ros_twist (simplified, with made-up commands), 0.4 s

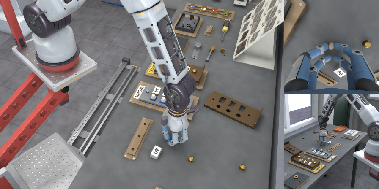R 360 -549 20, 0 -1 -100, -35 -94 1, 13, tips 18 -15 147, 18 14 146, -18 10 146, -18 -9 146. Base. Camera -115 -864 830, 49 49 -72, 71 -70 1

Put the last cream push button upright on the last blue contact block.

twist: {linear: {x: 0.072, y: 0.070, z: 0.067}, angular: {x: 0.00, y: 0.00, z: 0.29}}
gripper: {position: 0.000}
thumb: {thumb_x: 0.000, thumb_y: 0.019, thumb_z: -0.008}
index: {index_x: 0.000, index_y: -0.028, index_z: -0.014}
middle: {middle_x: 0.000, middle_y: -0.028, middle_z: -0.011}
ring: {ring_x: 0.000, ring_y: 0.026, ring_z: -0.013}
cmd_vel: {linear: {x: 0.000, y: 0.000}, angular: {z: 0.000}}
